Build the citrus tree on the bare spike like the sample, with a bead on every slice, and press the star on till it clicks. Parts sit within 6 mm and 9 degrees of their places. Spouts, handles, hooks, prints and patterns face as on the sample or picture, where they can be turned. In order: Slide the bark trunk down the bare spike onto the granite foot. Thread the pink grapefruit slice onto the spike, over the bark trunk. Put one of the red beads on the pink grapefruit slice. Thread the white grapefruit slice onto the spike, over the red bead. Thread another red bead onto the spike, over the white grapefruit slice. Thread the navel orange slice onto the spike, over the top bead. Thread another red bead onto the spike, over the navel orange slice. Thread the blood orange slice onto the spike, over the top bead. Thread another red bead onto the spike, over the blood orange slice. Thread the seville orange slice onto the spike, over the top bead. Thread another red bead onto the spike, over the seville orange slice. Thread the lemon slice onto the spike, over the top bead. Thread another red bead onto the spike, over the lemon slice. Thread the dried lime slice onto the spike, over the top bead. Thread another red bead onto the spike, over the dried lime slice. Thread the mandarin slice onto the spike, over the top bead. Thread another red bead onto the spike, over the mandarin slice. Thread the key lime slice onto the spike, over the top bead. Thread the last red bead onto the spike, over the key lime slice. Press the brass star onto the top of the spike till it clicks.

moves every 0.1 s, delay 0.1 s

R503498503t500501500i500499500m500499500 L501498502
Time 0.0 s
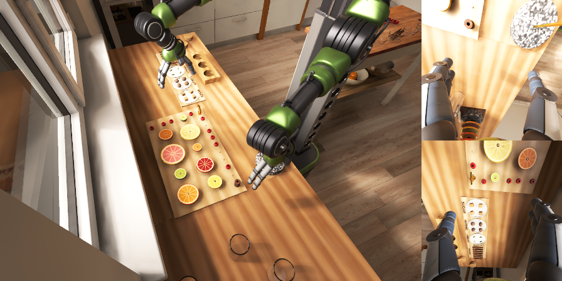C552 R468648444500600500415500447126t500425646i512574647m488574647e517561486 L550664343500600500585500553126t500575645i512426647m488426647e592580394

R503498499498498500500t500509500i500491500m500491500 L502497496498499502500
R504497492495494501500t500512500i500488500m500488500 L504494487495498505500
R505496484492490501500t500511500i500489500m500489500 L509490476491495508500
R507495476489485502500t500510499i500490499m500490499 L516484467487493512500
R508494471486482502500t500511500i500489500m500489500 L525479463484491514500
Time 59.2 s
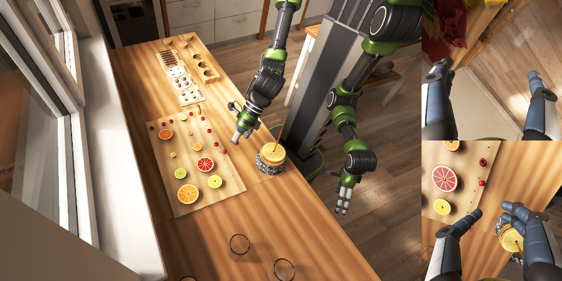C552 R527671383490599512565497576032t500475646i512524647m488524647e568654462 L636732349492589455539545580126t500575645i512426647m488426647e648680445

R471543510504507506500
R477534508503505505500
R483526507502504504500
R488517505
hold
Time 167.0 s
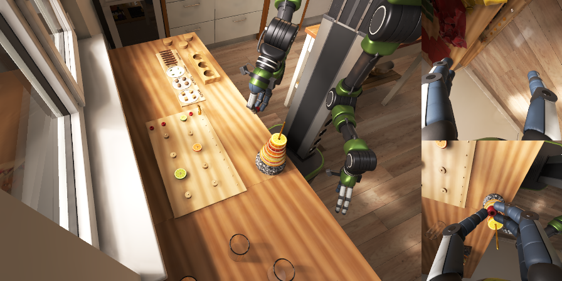C552 R543638391505600497567499574008t500485645i512512647m488510647e567650457 L637732350492589455539545581126t500575645i512426647m488426647e648680446

R541478469499492499500
R535486473499494499500
R527493479
R520497485
R513499492
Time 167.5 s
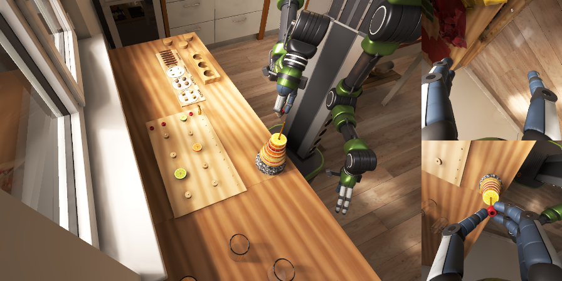C552 R558630378506600497558499581008t500485645i512512647m488510647e574641449 L637732350492589455539545581126t500575645i512426647m488426647e648680446

hold
R503499500499500500500
hold
R500499501
hold
hold
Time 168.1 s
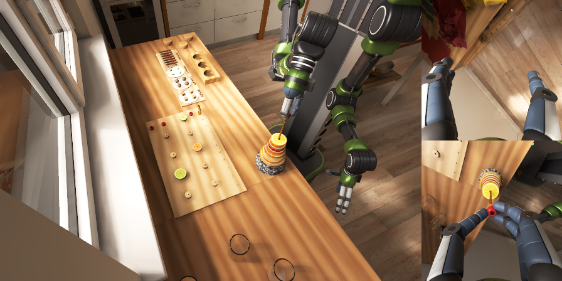C552 R561630376506600496558500582008t500485645i512512647m488510647e576640448 L637732350492589455539545581126t500575645i512426647m488426647e648680446

R500506501
R499513500
R499519500
R499521500
R500526501
R500532502
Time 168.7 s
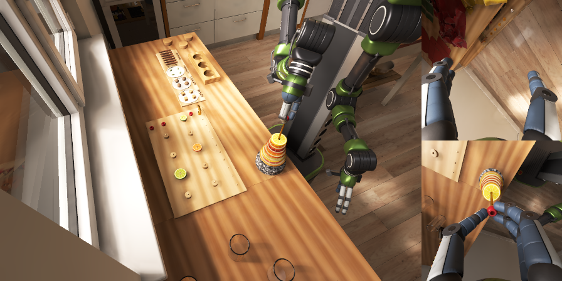C552 R561634375506600496558500582008t500485645i512512647m488510647e576642450 L637732350492589455539545581126t500575645i512426647m488426647e648680446

R501541502
R501549502
R501548502
R500541502
R500526501
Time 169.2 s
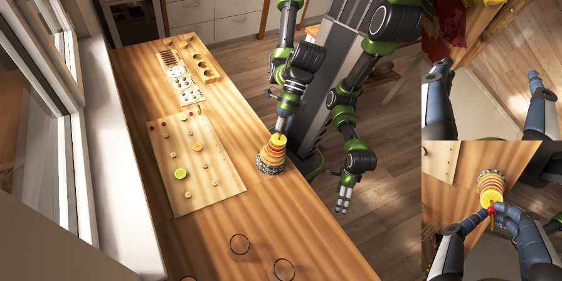C552 R561650375506600496558500582008t500485645i512512647m488510647e577651456 L637732350492589455539545581126t500575645i512426647m488426647e648680446

hold
R500505501
hold
hold
hold
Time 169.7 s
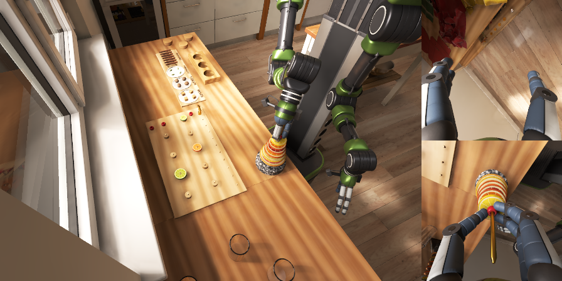C552 R561657375506600496558500582008t500485645i512512647m488510647e577654460 L637732350492589455539545581126t500575645i512426647m488426647e648680446

R501498502t500505499i500495498m500497499
R500495502t500502500i500498500m500499500
R495490507t500499500i500501500m500501500
R486485512t500498500i500502500m500502500
R470489520500501500500t500497499i500504499m500503499
R454496525500503500500t500496499i500505500m500503499
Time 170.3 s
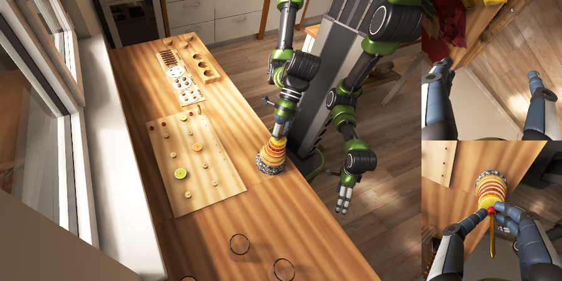C552 R560655376506600496557500582012t500483646i512512647m488513648e577654459 L637732350492589455539545581126t500575645i512426647m488426647e648680446

R442507524500506500500t500489500i500513500m500513499
R436515519500508500500t500481500i500519500m500521500
R433521514500510501500t500477500i500524500m500525500
R432523512500511501500t500484500
R432524511500511501500
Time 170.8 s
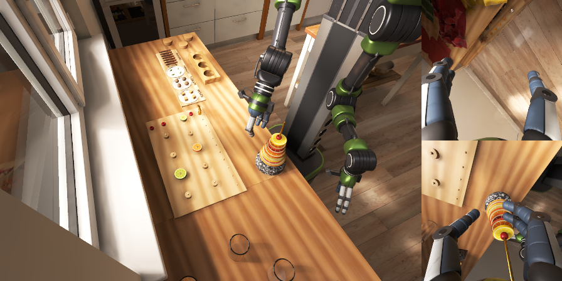C552 R537658384506600496564500576054t500463645i512534647m488534647e565656465 L637732350492589455539545581126t500575645i512426647m488426647e648680446

R431524511500511500500
R431524511500511500500
R431523511500511500500
R431524511500511501500
R432524511499511501500
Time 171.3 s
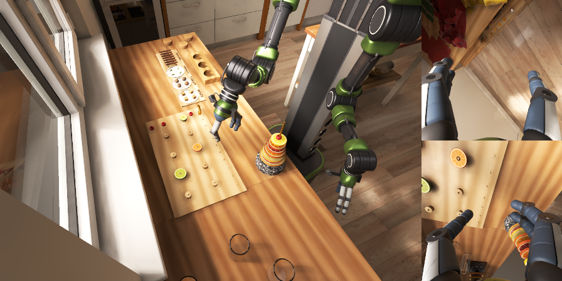C552 R513666387505600495574499567066t500458646i512541647m488541647e557655467 L637732350492589455539545581126t500575645i512426647m488426647e648680446

R432524511499511501500
R432523511499511501500
R432524511500511501500
R432524511500511501500
R435522511500510501500
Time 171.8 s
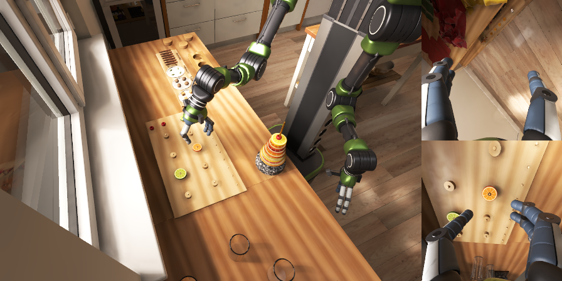C552 R487676391504600494583499556066t500458646i512541647m488541647e546651469 L637732350492589455539545581126t500575645i512426647m488426647e648680446

R441520510499510501500
R449517509499508501500
R458514507499507501500
R468510506500505501500
R477507505500504500500
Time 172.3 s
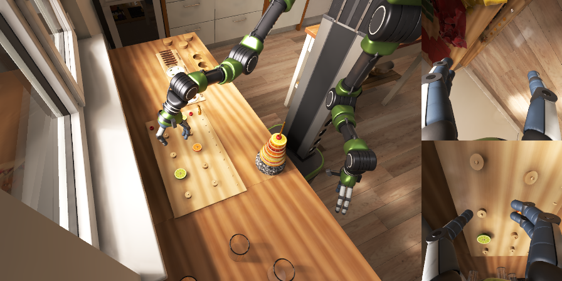C552 R464684394503600494589500545066t500458646i512541647m488541647e535642468 L637732350492589455539545581126t500575645i512426647m488426647e648680446

R486504504
hold
hold
R500499501
hold
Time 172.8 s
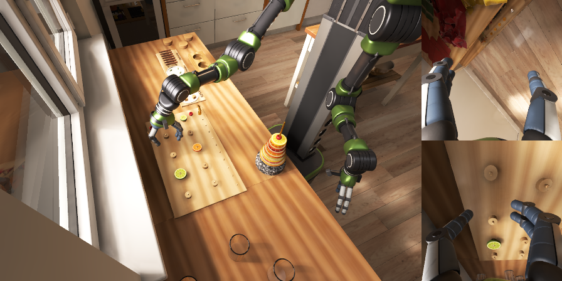C552 R458686395503600494591500542066t500458646i512541647m488541647e532638468 L637732350492589455539545581126t500575645i512426647m488426647e648680446

hold
B501504500
B502514500
B505529500
B507544499
B509553499
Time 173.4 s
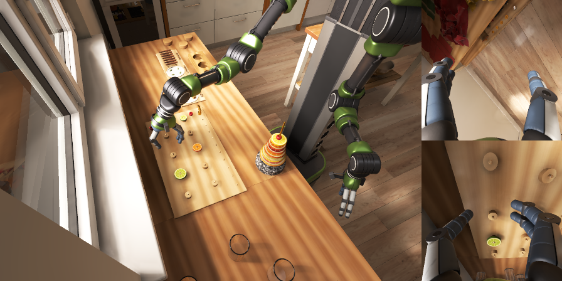C552 R461686386503600493591500542066t500458646i512541647m488541647e536638458 L640731341492589454539545580126t500575645i512426647m488426647e652680436

B509557500
B509554500
B507547499
B506534499
B503519500
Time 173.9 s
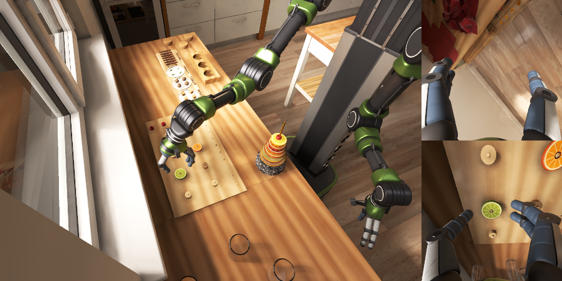C552 R472686362503600494591500542066t500458646i512541647m488541647e545638438 L650732317492589455539544581126t500575645i512426647m488426647e661680416

hold
hold
hold
hold
hold
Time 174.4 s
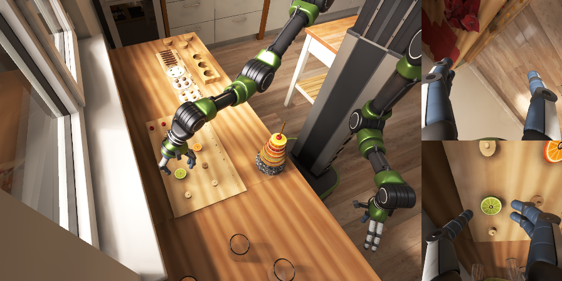C552 R472686361503600494591500542066t500458646i512541647m488541647e547638434 L651731316492589454539545580126t500575645i512426647m488426647e663680412

hold
hold
hold
hold
hold
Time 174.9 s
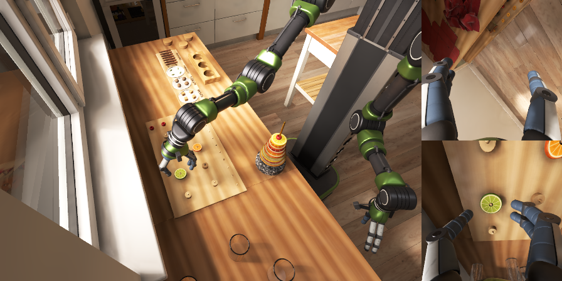C552 R473686360503600494591500542066t500458646i512541647m488541647e547638433 L651732315492589455539545580126t500575645i512426647m488426647e663680411

hold
hold
hold
hold
R500509501t500505500i500495500m500495500
R499519501
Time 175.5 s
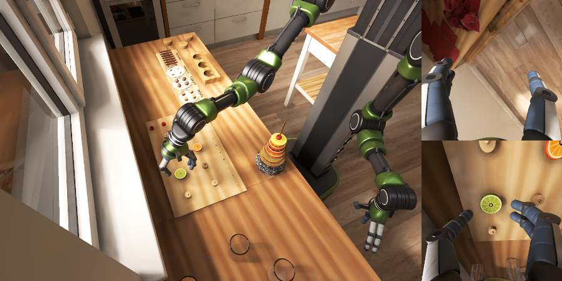C552 R473686360503600494591500542066t500458646i512541647m488541647e547638433 L651732315492589455539545580126t500575645i512426647m488426647e663680411

R499523502t500505500i500495500m500495500
R500520502t500505500i500495500m500495500
R500513502t500505500i500495500m500495500
Rt500505500i500495500m500495500
Rt500505500i500495500m500495500
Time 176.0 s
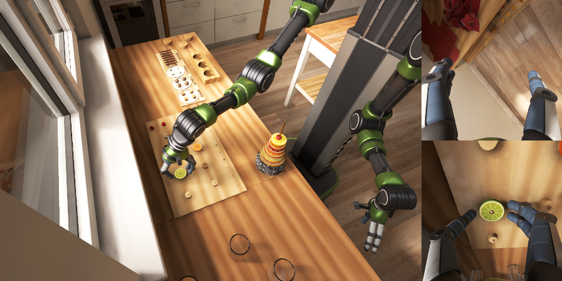C552 R472693360503600494591500542053t500465646i512535647m488534647e547638433 L651732315492589455539545580126t500575645i512426647m488426647e663680411

Rt500505500i500495500m500495500
R501499501t500505500i500495500m500495500
Rt500505500i500495500m500495500
Rt500500499i500494500m500499500
Rt500502499i500499499m500498499
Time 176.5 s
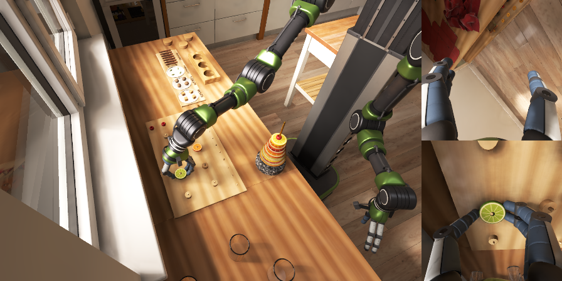C552 R472694360503600494591500542041t500471646i512528647m488529647e547638433 L651732315492589455539545580126t500575645i512426647m488426647e663680411

Rt500506499i500497499m500496499
R501497501i500498499
R501487501
R504474501t500504499i500497499
R515461499499498500500
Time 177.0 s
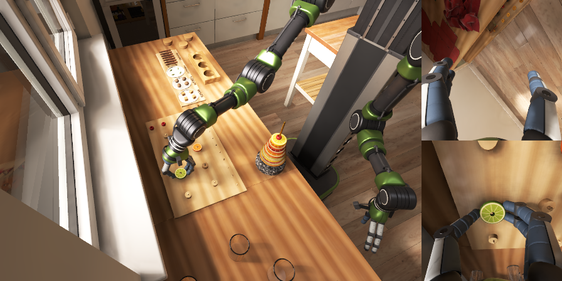C552 R472692360503600494591500542039t500472646i512527647m488528647e547638433 L651732315492589455539545580126t500575645i512426647m488426647e663680411

R529454496499495500500
R545454493500492500500
R556457491500491500500
R562460490500490500500
R564462490500489500500
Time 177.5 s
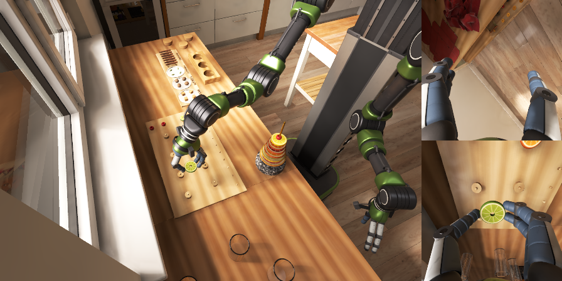C552 R485676358503600493587501549039t500472645i512527646m488528647e552643434 L651732315492589455539545580126t500575645i512426647m488426647e663680411

R565463490501489500500
R565463490501489499500
R565463490501489499500
R565462490500489499500
R565462490500489500500
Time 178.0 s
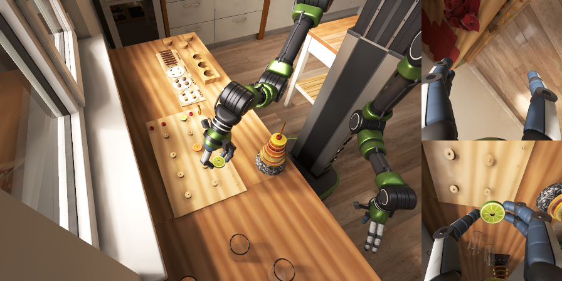C552 R512660353504600494579501562039t500472645i512527646m488528647e564649430 L651732315492589455539545580126t500575645i512426647m488426647e663680411

R565462490500489500500
R565462490500490499500
R564462490500490499500
R564462490500489499500
R564463490500489500500
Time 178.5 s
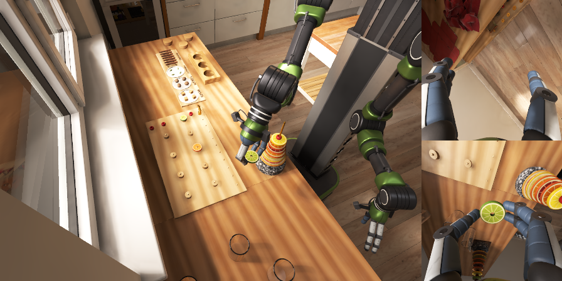C552 R535648349504600495570501571039t500472645i512527646m488528647e571648425 L651732315492589455539545580126t500575645i512426647m488426647e663680411

R565464490500489500500
R565466490500490500500
R563472490500492499500
R560478491500494499500
R553486492500496499500
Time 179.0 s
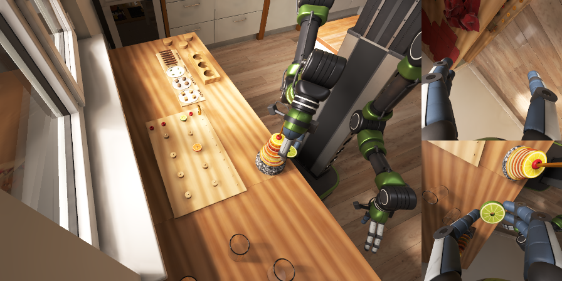C552 R559635345505600495560501580039t500472645i512527646m488528647e581644418 L651732315492589455539545580126t500575645i512426647m488426647e663680411

R546491494500497500500
R536496495
R526498497
R516500499
hold
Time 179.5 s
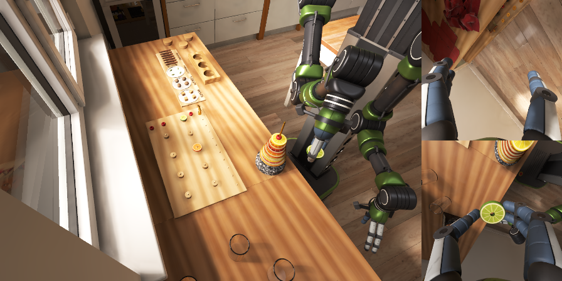C552 R575632342505600496558501582039t500472645i512527646m488528647e590642415 L651732315492589455539545580126t500575645i512426647m488426647e663680411

hold
hold
hold
B499496500
B498485499
B496469498
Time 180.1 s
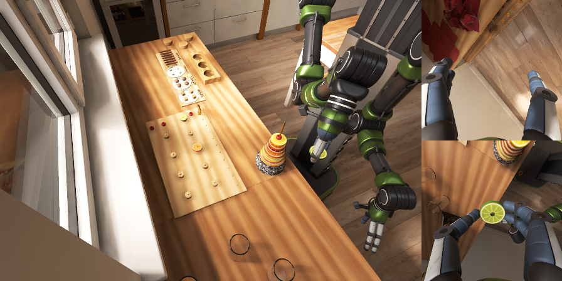C552 R576633343505600496558500582039t500472645i512527646m488528647e590642417 L651732316492589455539544581126t500575645i512426647m488426647e662680413

B493455498
B491445497
B491442497
B492445497
R502500497 B493455498
